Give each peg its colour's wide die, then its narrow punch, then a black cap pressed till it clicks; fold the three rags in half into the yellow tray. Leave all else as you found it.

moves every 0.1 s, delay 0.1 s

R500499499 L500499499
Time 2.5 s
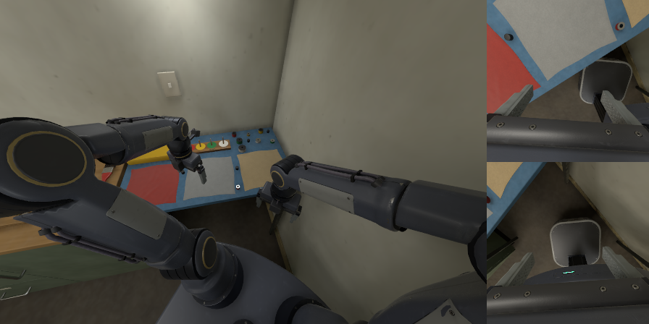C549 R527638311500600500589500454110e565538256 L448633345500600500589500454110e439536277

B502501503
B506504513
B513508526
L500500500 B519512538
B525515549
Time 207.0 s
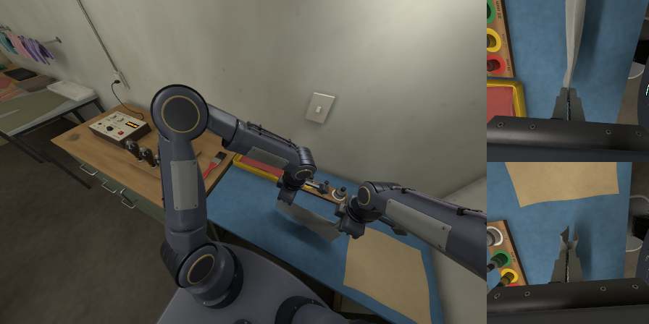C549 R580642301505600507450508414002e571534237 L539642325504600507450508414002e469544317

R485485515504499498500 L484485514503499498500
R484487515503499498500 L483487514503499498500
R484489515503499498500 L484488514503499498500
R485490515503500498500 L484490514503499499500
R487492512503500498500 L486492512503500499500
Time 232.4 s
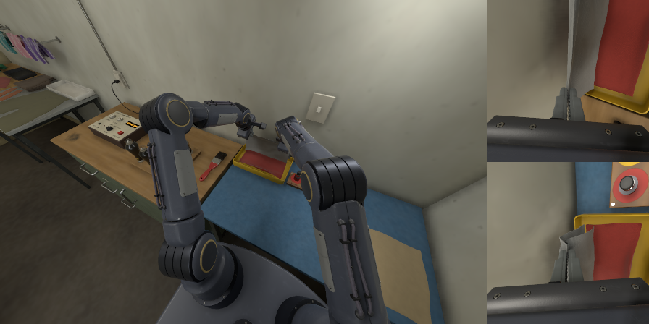C549 R553640396525584548462554425002e541566293 L509640418525584548462554425002e454556331

hold
hold
hold
hold
hold
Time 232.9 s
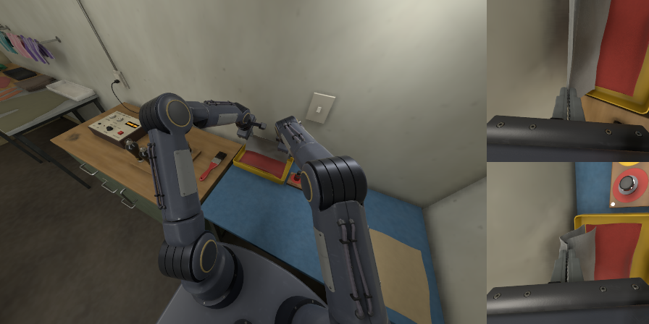C549 R553640396525584548462554425002e541566293 L509640418525584548462554425002e454556331

hold
hold
hold
hold
R502499502501500500500 L502498502501500500500
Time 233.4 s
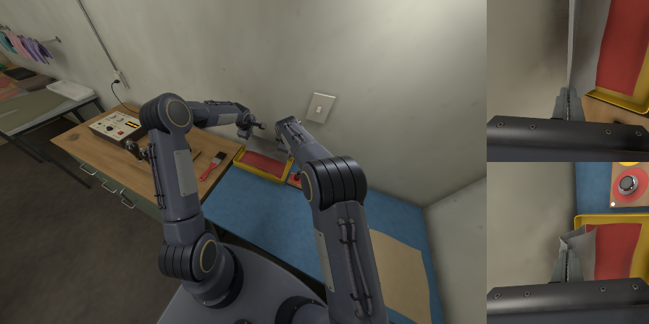C549 R553640396525584548462554425002e541566293 L509640418525584548462554425002e454556331

R504500506503501500500 L504499506502500499500
R506501508504501499500 L506500509503500498500
R506501509504500498500 L506501509504500498500
R506501509504500498500 L505501509504500499500
R506503508503500498500 L505502509504500499500
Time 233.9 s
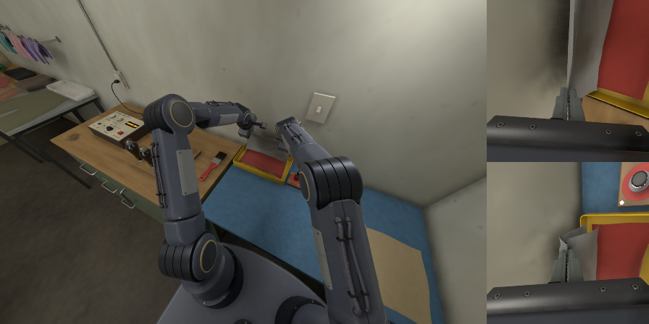C549 R554640400526581552462558428002e541569295 L511641422527581552463558428002e456558334

R505505508503500499500 L505504508503500499500
R505505507 L505505507502500499500
R504506505 L504506505
R503506503501500499500 L503505504501500499500
R502503501 L501503501
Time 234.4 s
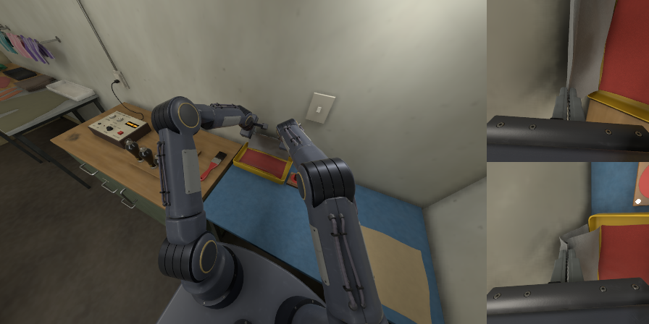C549 R557643404527579554463561430002e541573297 L514643426528579554463561430002e458561336

hold
hold
hold
hold
hold
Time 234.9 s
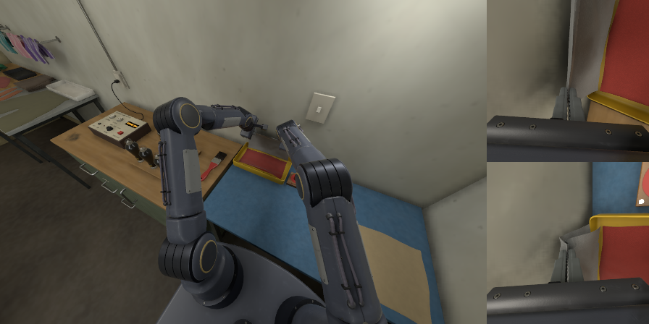C549 R557644405528579555464562430002e541573298 L514644427528579555464562430002e458562337

hold
hold
R500500497 L500499498
R497501492497500502500 L497501492497499502500
R493503485494500503500 L494503485494499504500
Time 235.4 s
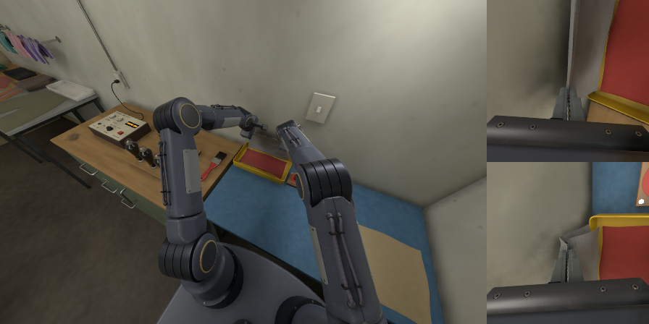C549 R557645404528579555463561430002e541573297 L514644427528579554464561430002e458561337

R491504480492500504500 L492504480493500504500
R490505479492500504500 L491504479493500504500
R490506480493500504500 L490506480493500504500
R491509481494500503500e505496498 L491509481494500503500
R492511482495500502500 L492511483495500503500
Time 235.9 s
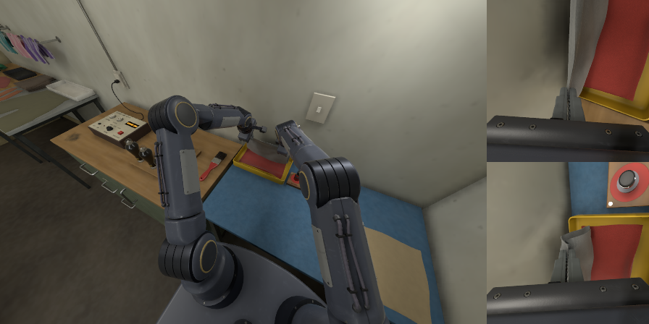C549 R552648395522587544460549423002e542569295 L509648417522587544460549422002e456559334

R493513483496500502500 L492512483496500502500
R493514484496500502500 L493513484496500502500
R494513486497500502500 L493513487497500502500
R496509490 L496509491
hold
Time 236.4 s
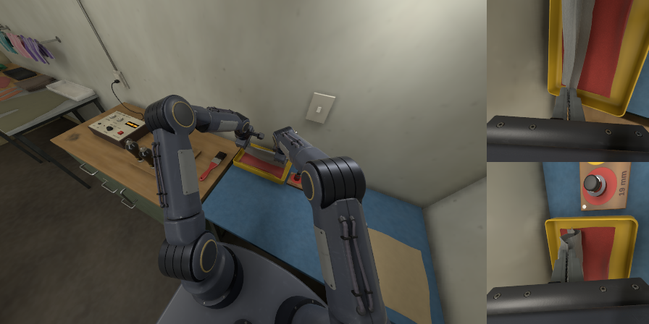C549 R548654388520590538459543420002e542568295 L505654411519590538459543420002e455559334

hold
hold
hold
R500502497 L500502497
R499504495 L498505495
R497506493 L497507493499500500500
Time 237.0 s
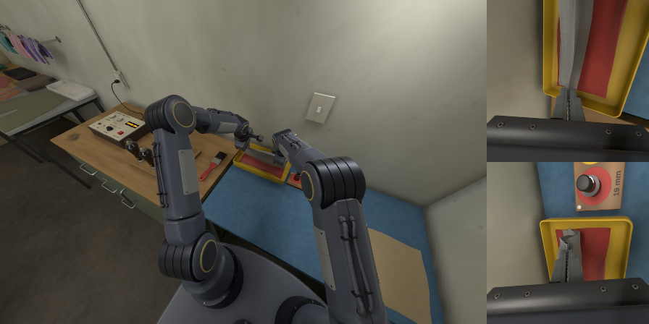C549 R548656387519591538458542419002e542568294 L505656409519591538459542419002e455559334

R497507493499500500500 L497507492
R497508492 L497508492
R497510492 L497509492
R497510492499500501500 L497509492499500500500
R497510491 L496510491
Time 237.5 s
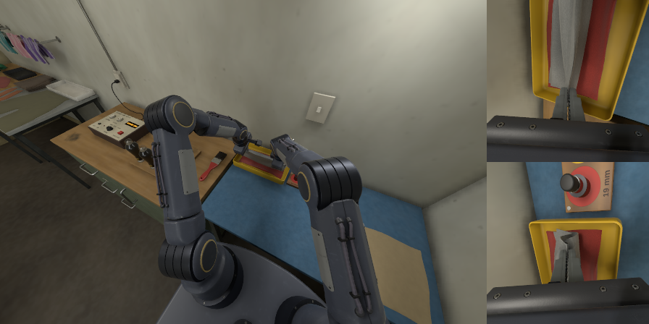C549 R546660384519591537458541419002e540568294 L503660406519591537459542419002e455559334

R497510491 L496510491499500501500
R496510491499500500500 L496510491
R497510491 L497510491499500501500
R497510492499500501500 L497510492
R497510493499500501500 L497509493499500501500
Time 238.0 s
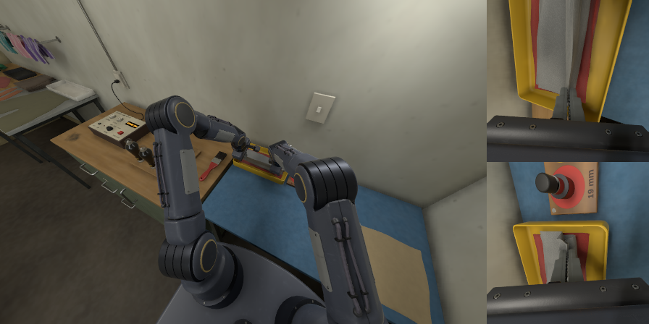C549 R544667380518592535458539418002e538569294 L501667402518592535458539418002e456560335

R497509493499500501500 L498509493499501501500
R497508494499500501500 L498508494
R498506494 L498507494499500500500
hold
R500501498
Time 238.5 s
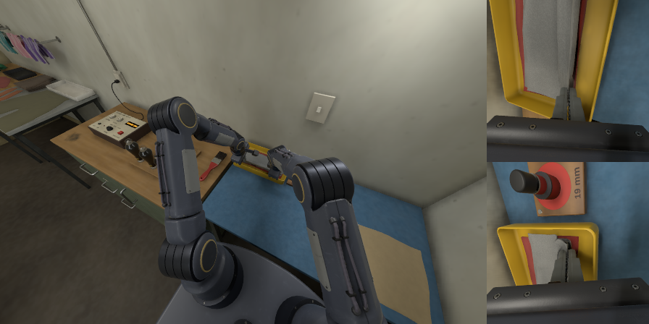C549 R543671377517593534457538418002e538570294 L500671399518593533458538418002e456561336

L500499499
hold
hold
R501499498500500500514 L500499499500500500514
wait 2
R500499499
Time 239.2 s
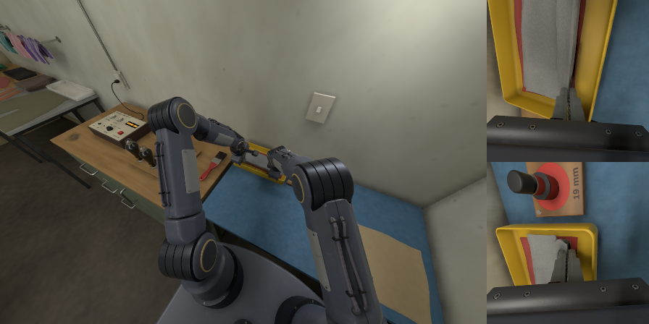C549 R543671377517593533457538418007e538570295 L500671399518593533458538418013e456561336

hold
hold
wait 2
R499490496499500500500 L499490496499500501500
R498481493498500501500 L497481493
R497474490498500501500 L496474490498500502500
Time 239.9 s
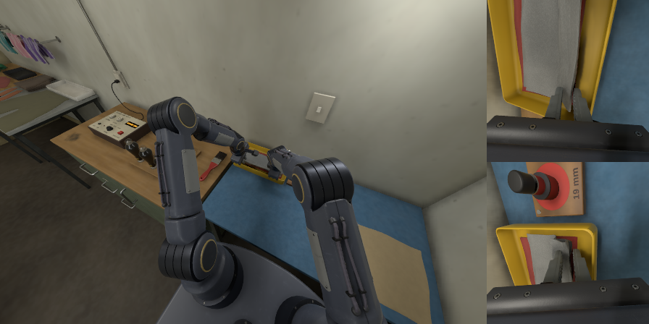C549 R542669376517593532457537417016e538567293 L499669399517593532457537417016e454559334

R497473488497500502500 L497472488497500503500
R497473486495500502500 L498472487495500503500
R498473484495500503500 L499473485495500502500
R499476484495500503500 L499476484495500502500
R500480486496500502500 L500480485496500502500
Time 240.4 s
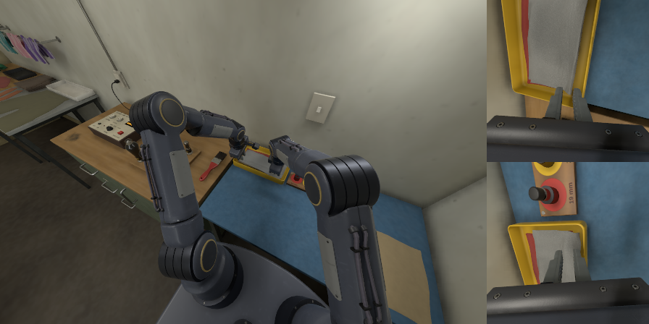C549 R541655370513596526456529415016e542559287 L498655393513596526456529415016e451552326

R500488491 L500487491
hold
hold
R501499499
L501499498
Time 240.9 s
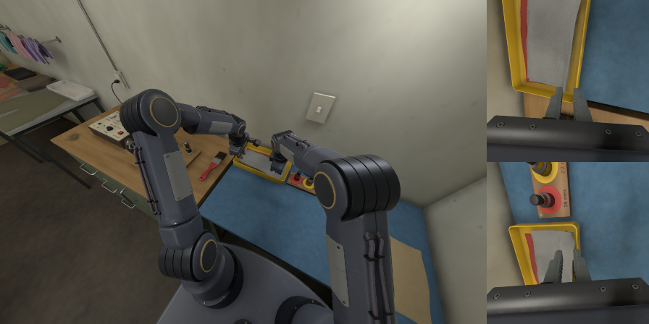C549 R541651367512597523456526414016e543557285 L498651390512597523456526414016e451551324

hold
R503498493499500501524 L503498493499500501524
R507497483498500501500 L507497483498500501500
R512495474498500501500 L512495474498500501500
R514494470498500502500 L514494470498500502500
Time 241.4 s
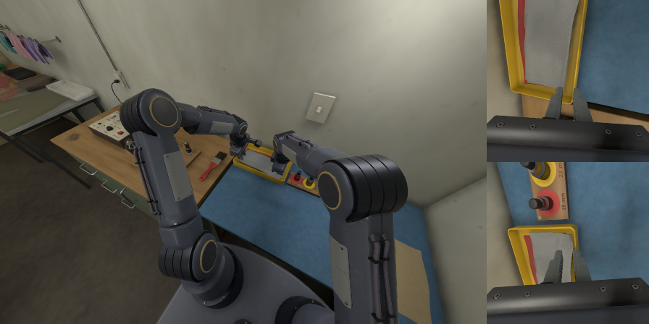C549 R543651363511597521456524414016e545553282 L500651385511597521455524414017e452549322

R516494468497500502500 L515494468497500502500
R517495467496500502500 L517495466496500502500
R518495467496500502500 L518495467496500502500
R521495464496500502500 L521496465496500502500
R523497465496500502500e522488480 L523497465497500502500
